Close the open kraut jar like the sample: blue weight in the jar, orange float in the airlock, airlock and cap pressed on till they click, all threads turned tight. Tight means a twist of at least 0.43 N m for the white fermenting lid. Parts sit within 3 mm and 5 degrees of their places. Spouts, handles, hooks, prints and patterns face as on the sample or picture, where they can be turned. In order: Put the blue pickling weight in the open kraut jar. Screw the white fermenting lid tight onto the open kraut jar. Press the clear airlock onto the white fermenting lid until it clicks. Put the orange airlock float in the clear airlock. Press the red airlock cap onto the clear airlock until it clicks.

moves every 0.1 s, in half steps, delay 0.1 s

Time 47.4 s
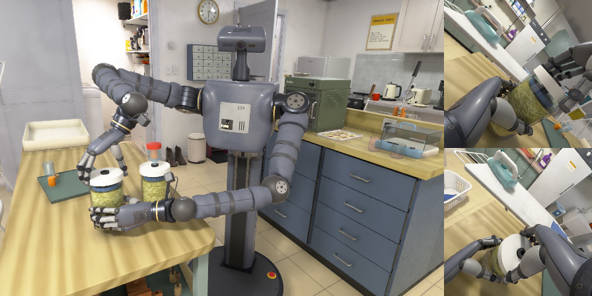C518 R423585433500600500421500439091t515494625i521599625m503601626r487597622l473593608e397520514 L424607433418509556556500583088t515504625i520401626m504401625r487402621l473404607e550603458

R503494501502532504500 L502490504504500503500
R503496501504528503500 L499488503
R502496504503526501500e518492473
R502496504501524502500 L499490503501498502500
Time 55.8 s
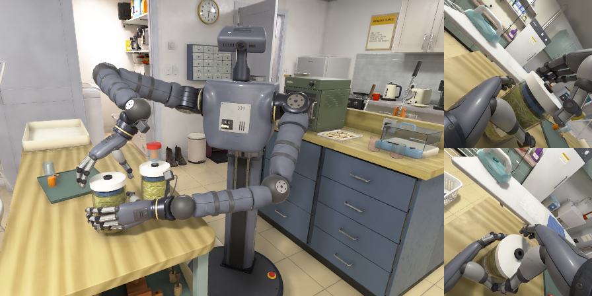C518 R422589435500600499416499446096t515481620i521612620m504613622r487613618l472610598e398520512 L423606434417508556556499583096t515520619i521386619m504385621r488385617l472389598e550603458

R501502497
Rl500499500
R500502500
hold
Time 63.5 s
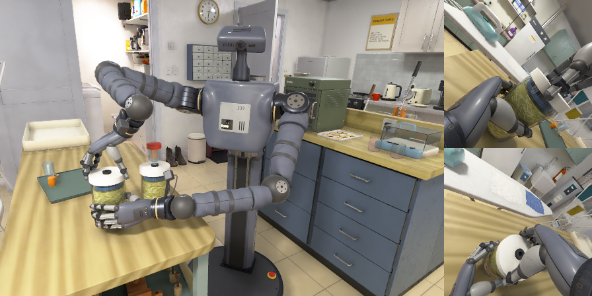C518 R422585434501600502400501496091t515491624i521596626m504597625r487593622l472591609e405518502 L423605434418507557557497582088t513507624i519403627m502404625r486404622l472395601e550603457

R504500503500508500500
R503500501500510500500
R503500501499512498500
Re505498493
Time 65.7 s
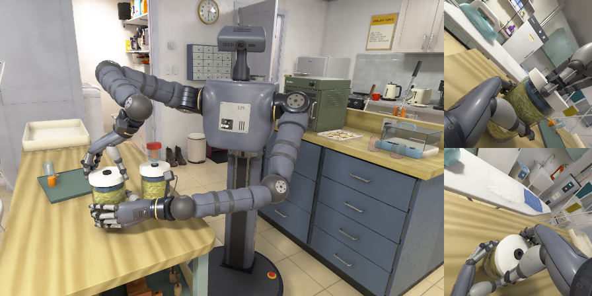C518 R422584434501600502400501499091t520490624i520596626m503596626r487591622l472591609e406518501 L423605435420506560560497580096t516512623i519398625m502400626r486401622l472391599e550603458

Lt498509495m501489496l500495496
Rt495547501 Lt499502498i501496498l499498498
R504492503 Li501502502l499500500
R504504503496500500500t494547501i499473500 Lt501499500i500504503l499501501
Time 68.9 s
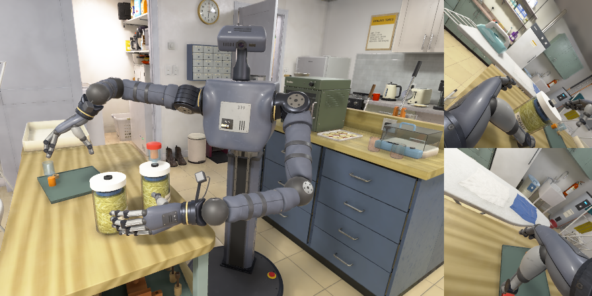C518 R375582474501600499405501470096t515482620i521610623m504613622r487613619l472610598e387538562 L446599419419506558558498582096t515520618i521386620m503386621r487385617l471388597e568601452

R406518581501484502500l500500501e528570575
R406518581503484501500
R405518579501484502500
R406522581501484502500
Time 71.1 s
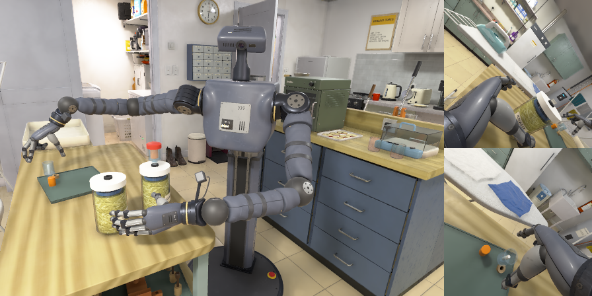C518 R331600511500600500416500445096t515487623i523602625m506607625r489541573l478538570e398562589 L446599419419506558558498582096t515520618i521386620m503386621r487385617l471388597e568602452

Rr501500498l501499497
Rr501500498l501500498
Rr500500499l501500498
hold
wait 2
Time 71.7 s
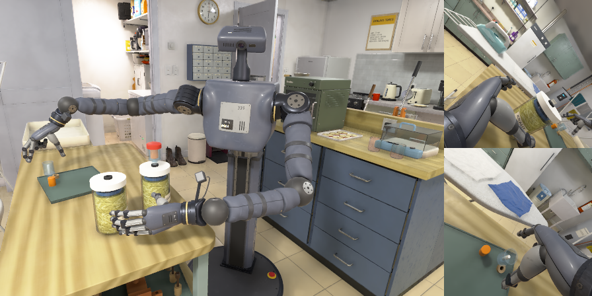C518 R331600511500600500416500445096t515487623i524603625m507607625r490540566l479539560e398562589 L446599419419506558558498582096t515520618i521386620m503386621r487385617l471388597e568602452

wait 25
R503506501t500512502i500494501m500492501
R503514501t500517502i500488501m500487501
R503524501t500516501i500490500m500487500
R501532502t500511500m500489500
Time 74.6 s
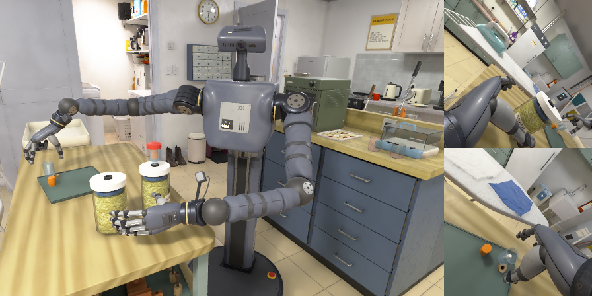C518 R331602511500600500416500445081t515500625i523594627m507597626r490540566l479539560e399562589 L446599419419506558558498582096t515520618i521386620m503386621r487385617l471388597e568602452

R501538502t499511500i500494499m500488500
R501536502t499507500i500490500m500488500
R503528501t500506500i500489500m500495500
R502518499i500497500m500495500
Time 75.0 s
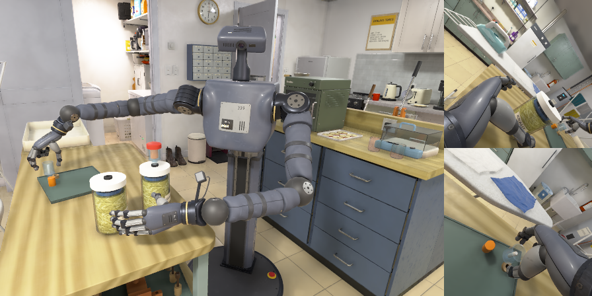C518 R332610511500600500416501445057t515512625i523585626m506583625r490540566l479539560e399562590 L446599419419506558558498582096t515520618i521386620m503386621r487385617l471388597e568602452

Rt500498500m500499500
R500502500t500506499i500498499m500495499r500500499l500501499
Rt500501500i500497500m500499500r500501500l500501500e502508499
Rt500509499i500496500m500495499r500500499l500500499
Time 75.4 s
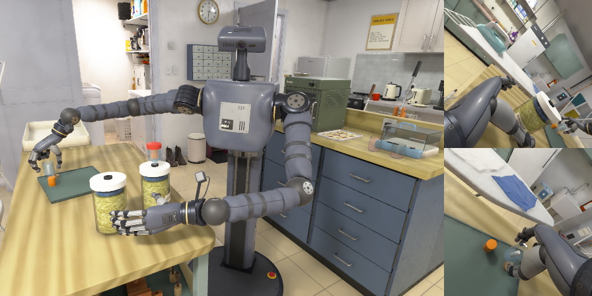C518 R332612511500600500416500445051t515515624i523581625m506580625r490540566l479539559e399562590 L446599419419506558558498582096t515520618i521386620m503386621r487385617l471388597e568602452

R500498500t500498500i500499500m500501500r500500501l500500501
Rt500503500i500496500m500496500
Rt500503501i500495500m500496501
Rt500504500
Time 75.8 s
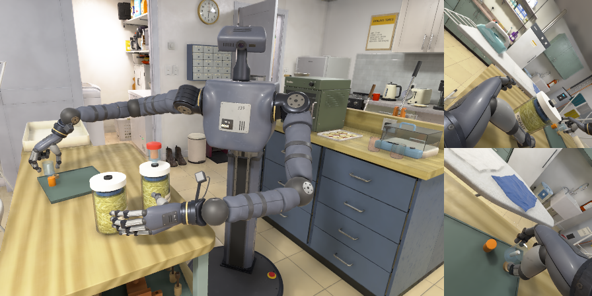C518 R332612511500600500416500445045t515517624i523578625m506577625r490540566l478539560e399563590 L446599419419506558558498582096t515520618i521386620m503386621r487385617l471388597e568602452

Rt500504500i500495500m500495500
Rt500505500i500495500m500494500
Ri500495500m500494500
Rt500499500i500495500m500499500
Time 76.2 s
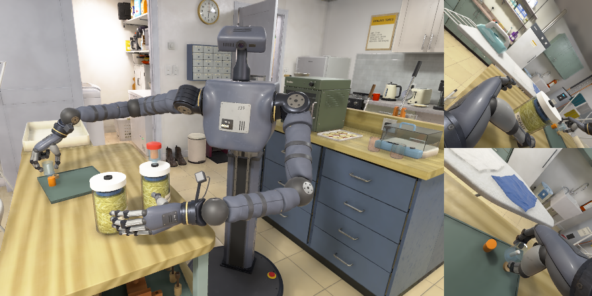C518 R332612511500600500416500445035t515521625i523572626m506571626r490540566l478539560e399563590 L446599419419506558558498582096t515520618i521386620m503386621r487385617l471388597e568602452

Rt500507498i500497499m500497498r500500499l501500499
Rt501518495i499493498m500492497r500500497l501500497
Rt502527492i499490497m499489496
R500496500t502521495i499491498m499491497r500500497
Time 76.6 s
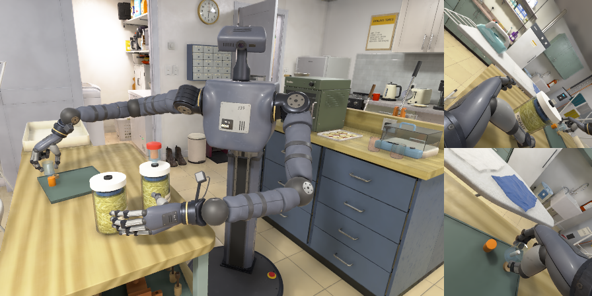C518 R332612511500600500416500445033t515523624i524570625m506570625r490540565l479539558e399563590 L446599419419506558558498582096t515520618i521386620m503386621r487385617l471388597e568602452

R500484500i499490498m500490497r500500497l501500497
R504468498500498500500r500500497
R511442490500490500500r500500497
R525420479500482500500r500500497l500500498
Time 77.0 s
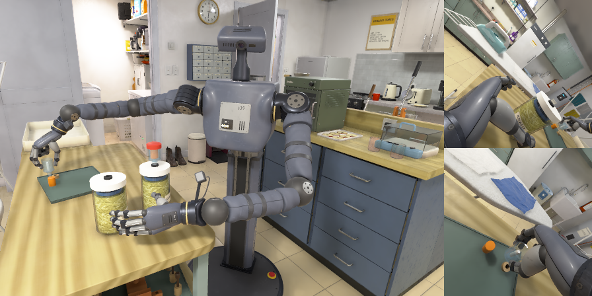C518 R332605510500600500418500443032t515523624i524570625m507571625r490540561l479539555e399562590 L446599419419506558558498582096t515520618i521386620m503386621r487385617l471388597e568602452

R551416458500476500500e493494490
R573424440500472500500r500501497l500500498e491494486
R587438427500470500500t502521494m499489496l500501498e486486480
R593452421502468499500t502522494i498489497m499488496
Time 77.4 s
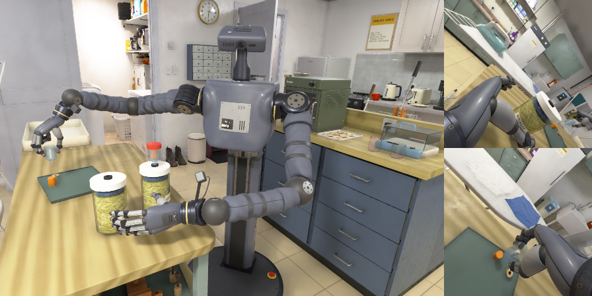C518 R346589499500600500431500428032t515523624i524570625m506571625r491541558l479540553e397560587 L446599419419506558558498582096t515520618i521386620m503386621r487385617l471388597e568601452

R597460420502468499500t503525493i498487497m499487496r499501499
R597462421499470498500t503528491i498486496m500486495l500501499
R597460421499470498500r499501499
R597460420499470498500r500501499l500501499
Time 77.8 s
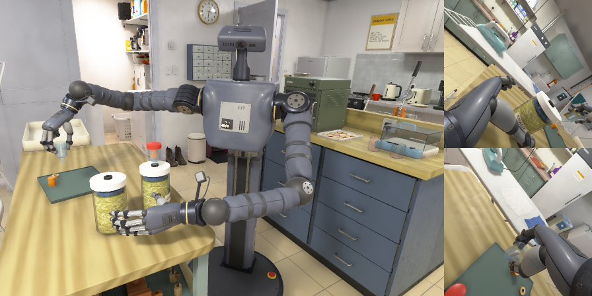C518 R364582484500600501446500416032t515523624i524570625m506570625r490541557l478541551e394554582 L446599419419506558558498582096t515520618i521386620m503386621r487385617l471388597e568601452

R596462418499470498500r500502499
R597462420499468498500
R597462420500468500500
R597460420500470500500e488432426
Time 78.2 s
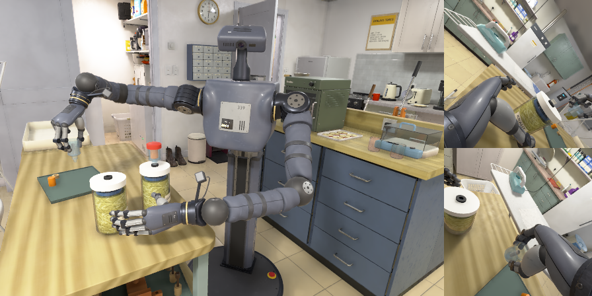C518 R387573465500600501470501405032t515523624i524570625m506570625r490543556l478542551e388540566 L446599419418506558558498582096t515520618i521386620m503386621r487385617l471388597e568601452

R597460420499470498500e494432423
R595460421499470498500e501432420
R597468421499470498500e507436414
R595472421498470501500e513442413
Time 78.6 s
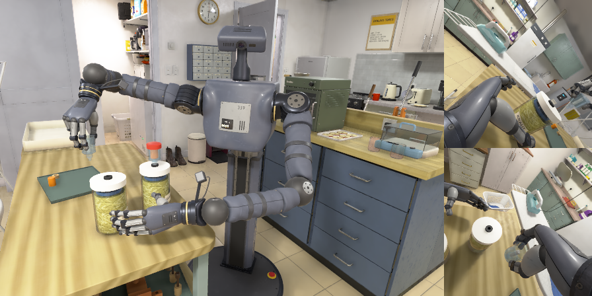C518 R406566450500600501489501401032t515523624i524570625m506570625r490543556l478542551e387529553 L446599419418506558558498582096t515520618i521386620m503386621r487385617l471388597e568601452

R586494429498472501500e514462420
R570518442499476498500e513480431
R541532465499484498500
R518532487499490498500
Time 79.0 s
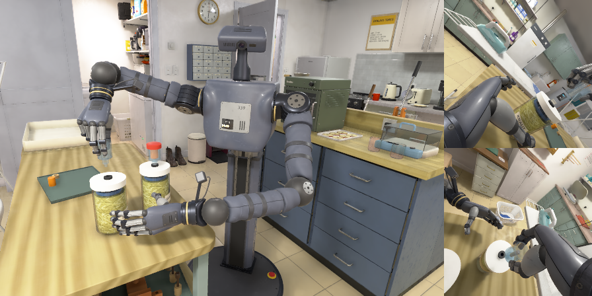C518 R423566436500600501508501400032t515523624i524570625m506570625r490543556l478542551e390520536 L446599419418506558558498582096t515520618i521386620m503386621r487385617l471388597e568601452

R504520498
R499506503
R498500501498500501500
R500500500
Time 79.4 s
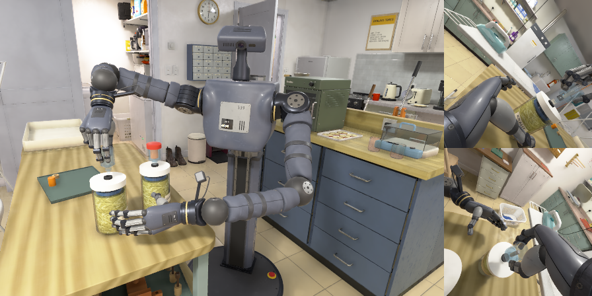C518 R423570436501600501511501401032t515523624i524570625m506570625r490543556l478542551e391521534 L446599419419506558558498582096t515520618i521386620m503386621r487385617l471388597e568601452

hold
hold
R498502501
R497506499
R498508496
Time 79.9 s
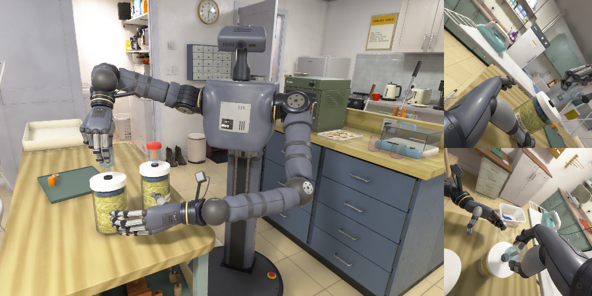C518 R423570436500600501511501401032t515523624i524570625m506570625r490543556l478542551e390521534 L446599419419506558558498582096t515520618i521386620m503386621r487385617l471388597e568601452

R499510498
R500510500
R501512502
R501512502
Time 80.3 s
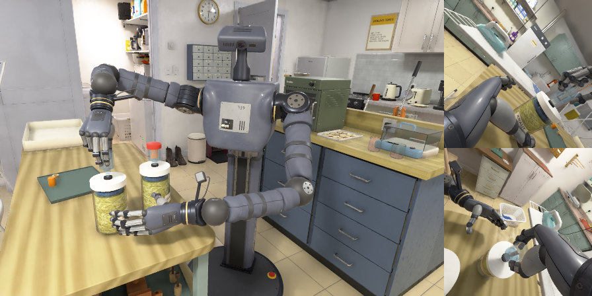C518 R423572435500600501511501401032t515523624i524570625m506570625r490543556l478542551e390522534 L446599419419506558558498582096t515520618i521386620m503386621r487385617l471388597e568601452

R500512500
R500512500
R500512500
R501512502
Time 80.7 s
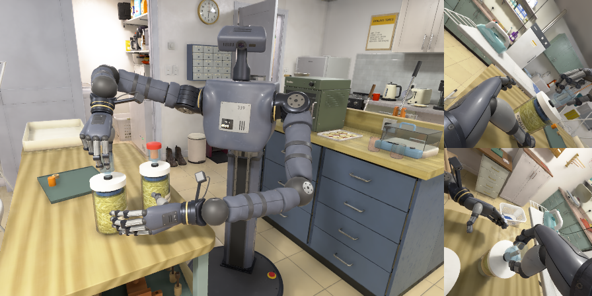C518 R423574435500600500511500401032t515523624i524570625m506570625r490543556l478542551e390522534 L446599419419506558558498582096t515520618i521386620m503386621r487385617l471388597e568601452

R500516500
R500522500
R500524500
R499500498500500500500
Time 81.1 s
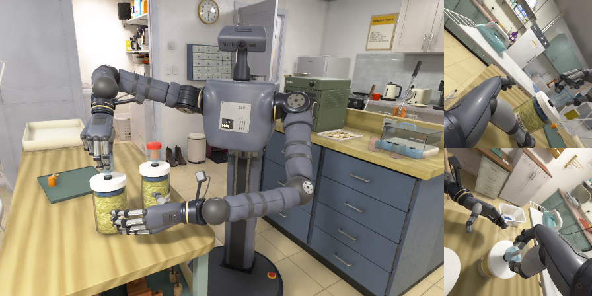C518 R423575435500600499511499401032t515523624i524569625m506569624r490543556l478542551e390523534 L446598419419506558558498582096t515520618i521386620m503386621r487385617l471388597e568601452

R499500498502500499500
hold
hold
hold
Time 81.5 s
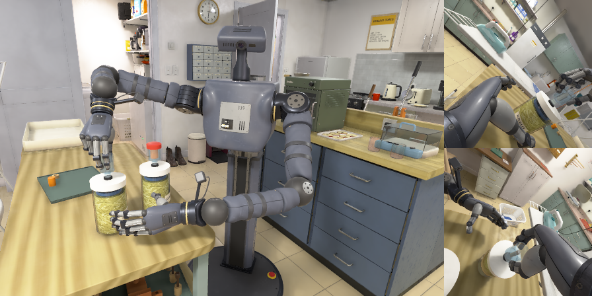C518 R423574435500600500511500401032t515523624i524569625m506570625r490543556l478542551e390523534 L446599419419506558558498582096t515520618i521386620m503386621r487385617l471388597e568602452

hold
R500516500t503533488i498484495m499484494
R501526502t505542482i498479494m499480492
R499534503503500501500t505544480i497479493m499479491
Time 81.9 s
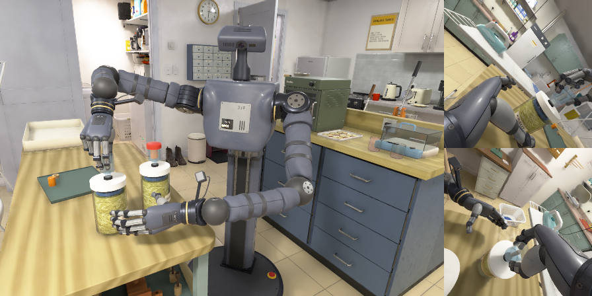C518 R423575435500600499511499401031t514523624i524569625m505569624r490543556l478542551e390523534 L446598419419506558558498582096t515520618i521386620m503386621r487385617l471388597e568601452

R498542501t506543481i497479493
R497544499
R497546499
hold
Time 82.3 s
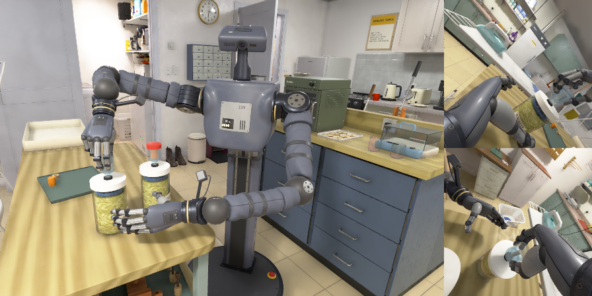C518 R423575435500600498511498401030t514523624i523569624m505569624r490543556l478542551e390524534 L447598420419506558558498582096t515520618i521386620m503386621r487385617l471388597e568601452

hold
R496532502
R496520502
R498510501
R498502501
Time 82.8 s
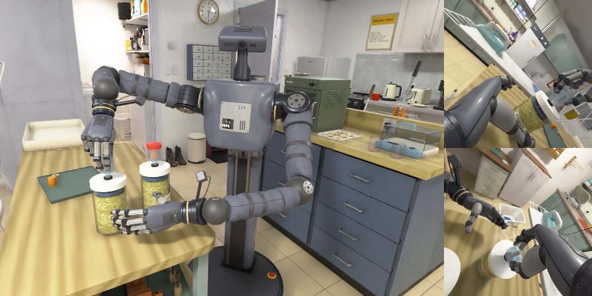C518 R423575435500600499511499401031t514523624i523568624m505569624r490543556l478542551e390524533 L446598419418506558558498582096t515520618i521386620m503386621r487385617l471388597e568602452

R498500501
hold
hold
Rt502524493i499489497m501489496
R500500500t500499500i500499500m500499500
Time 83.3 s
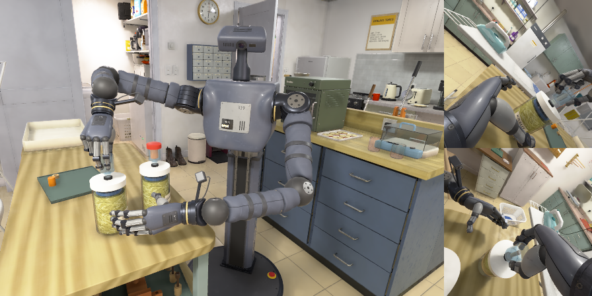C518 R423575435500600500511500401031t514523624i524569625m505569624r490543556l478542551e390524533 L446598419418506558558498582096t515520618i521386620m503386621r487385617l471388597e568601452

Rt500498500i500501500m500501500
R501498502t500498500i500503500m499502500
R499486503t500498500i500504500m500504500
R498470501t500492499i500508500m500508500r500499502l500499501e504484503
R496444502500502500500t500489500i500513501m501513501r500497503l501497503e506476504
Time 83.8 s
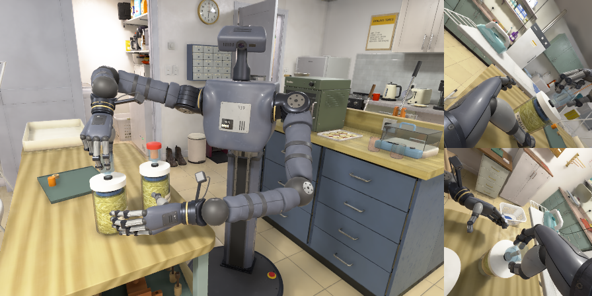C518 R423573435500600501511500401039t514519624i524573625m505573624r490543556l478542551e390522534 L446599419419506558558498582096t515520618i521386620m503386621r487385617l471388597e568601452

R489428510500506500500t501492500i500509500m501509500r500499505l501498505e505478511
R460444533500512500500i500504500m501504500r500499503e495498540
R426476558500516500500m501500500r500501505e487520569
R406512572500518500500r500499505l500501503
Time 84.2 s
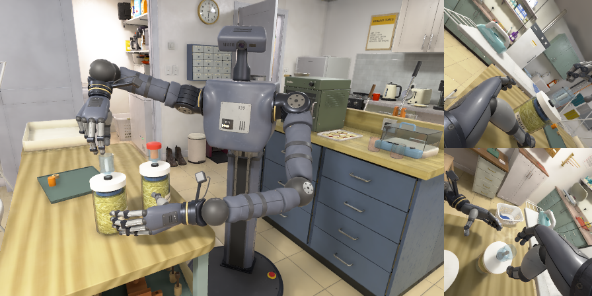C518 R419562438500600500507500400058t515510624i524583625m506583625r490541560l479539555e390520538 L446599419419506558558498582096t515520618i521386620m503386621r487385617l471388597e568601452

R404536573500518500500t500501500r500499505
R410548571502518499500l500500502
R412550570502518499500l500500501
R412550570501520502500
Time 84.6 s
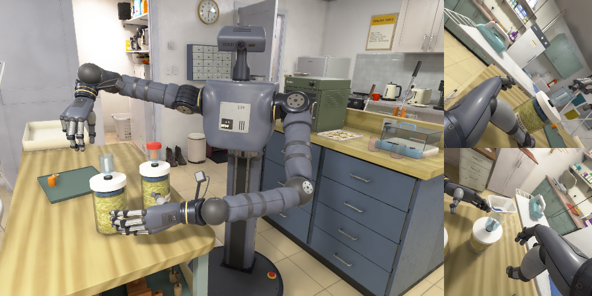C518 R399568453501600500493500400057t515511624i524583625m506583625r490540566l478540558e387531555 L446599419419507558558498582096t515520618i521386620m503386621r487385617l471388597e568601452

R410550571501520502500l500500501
R410550571500518500500
R410548571500518500500
R412548570501520502500l501499501
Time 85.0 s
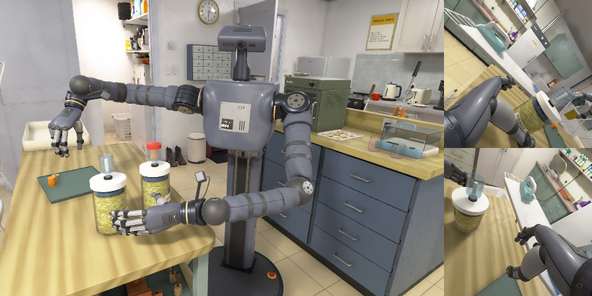C518 R378580470501600500478500403057t515511624i524583625m506583625r490540566l478540559e390546573 L446599419419506558558498582096t515520618i521386620m503386621r487385617l471388597e568601452

R412548570501520502500e520542546
R412550570500518500500e519540540
R411550568500518500500e518534533
R412556567501518502500
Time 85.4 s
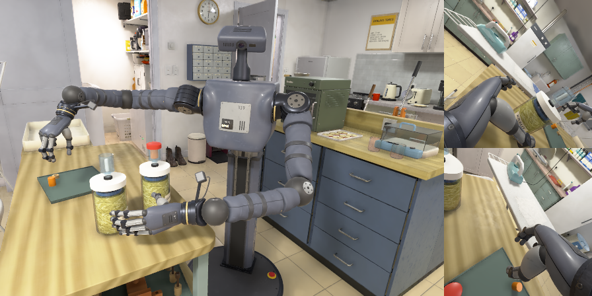C518 R361589483501600500466500406057t515511624i524583625m506583625r490540566l479539560e393552581 L446599419419506558558498582096t515520618i521386620m503386621r487385617l471388597e568601452

R418560564501518502500
R435566554501518502500
R452564539500516500500
R472552520500510500500
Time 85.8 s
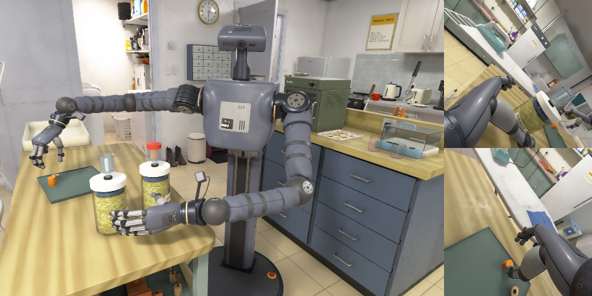C518 R344601496501600500454501411057t515511624i524583625m506583625r490540566l479539560e396556585 L446599419419506558558498582096t515520618i521386620m503386621r487385617l471388597e568601452

R488536508501506502500
R500518500
R502506499e500506500
hold
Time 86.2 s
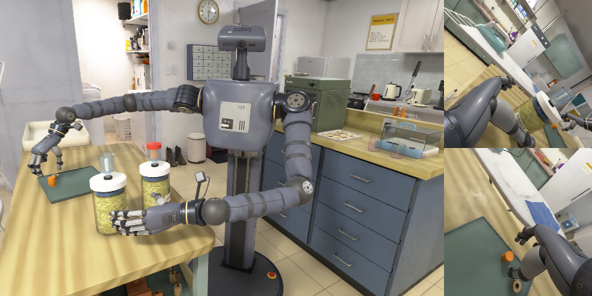C518 R340610499500600501449501414057t515511624i524583625m506583625r490540566l479539560e396556586 L446599419419506558558498582096t515520618i521386620m503386621r487385617l471388597e568601452

hold
hold
hold
R503504501t500505500i500495500m500495500
R501508502
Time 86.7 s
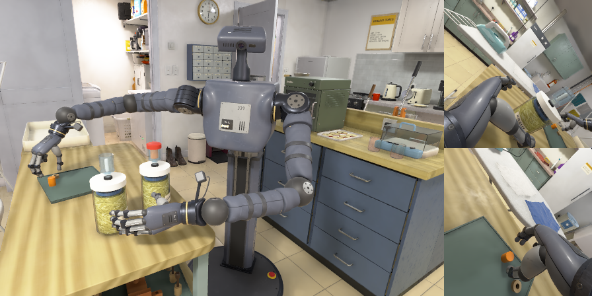C518 R340610499500600501449501414057t515511624i524582625m506583625r490540566l479539560e396556586 L446599419419506558558498582096t515520618i521386620m503386621r487385617l471388597e568602451

R501516502t500505500i500495500m500495500e501494502
R501520502t500504500i500495500m500495500e497486499
R501522502t500504500i500495500m500495500e497486499
R501522502t500504500i500495500m500495500e500494500
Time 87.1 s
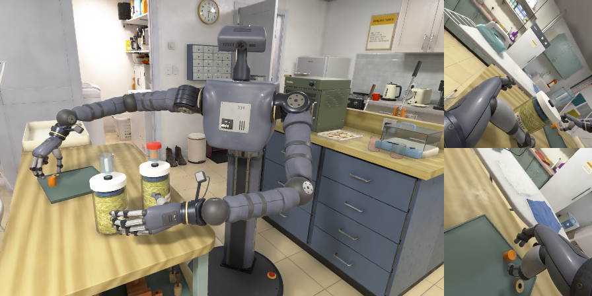C518 R341614499500600501449501414044t515517624i524576625m506576625r490540566l479539560e395554586 L446599419419506558558498582096t515520618i521386620m503386621r487385617l471388597e568602452

R500516500t500503500i500496500m500495500e500494500
R500510500t500504500i500496500m500495500e496488497
R500506500i500496500m500495500e500496500
Rt500504500i500496500m500495500
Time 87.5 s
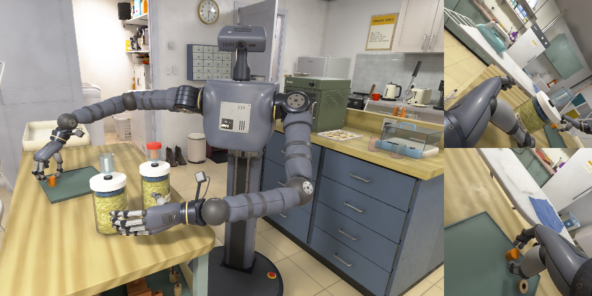C518 R340617499500600501449501414035t515520624i524571625m506570625r490540566l479539560e395553585 L446599419419506558558497582096t515520618i521386620m503386621r487385617l471388597e568602452

Rt500504500i500496500m500495500
Ri500496500m500495500
Rt500504500i500496500m500495500
Rt499504500i500496500m500495500
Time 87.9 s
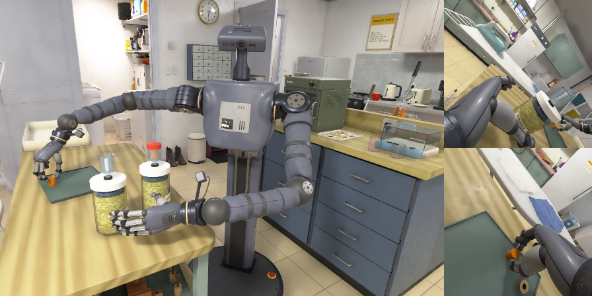C518 R340617499500600501449501414024t516525624i524565625m506563625r490540566l479539560e395553585 L446599419419506558558498582096t515520618i521386620m503386621r487385617l471388597e568601452

Rt499504500i500496500m500495500
Rt500499500i500496500m500500499
Rt500499500i500496500m500501499
R500498500i500495500
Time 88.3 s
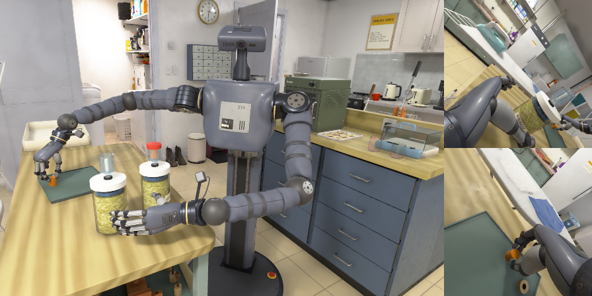C518 R341617499500600501449501414020t515526625i524561625m506561626r490540566l479539560e395553585 L446599419419506558558498582096t515520618i521386620m503386621r487385617l471388597e568601452

R500486500t500504500i499500500m500499500
R504470498500498500500t501509498i499499499m500497499r500500498l500500499
R514446491500494500500r500500497l500500497
R526428481500488500500i500497499m500497499
